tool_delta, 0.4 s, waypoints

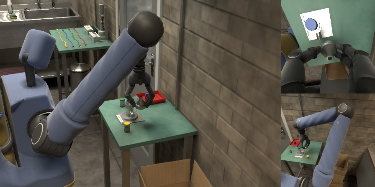R 4 785 1515, 4 100 0, 99 -3 10, 41, tips 0 -32 175, 15 32 178, -15 31 178. Camera 1789, 0 43 90, 100 -1 0

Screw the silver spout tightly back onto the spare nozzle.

R546469464500501473485t500539482i500466487m500468488
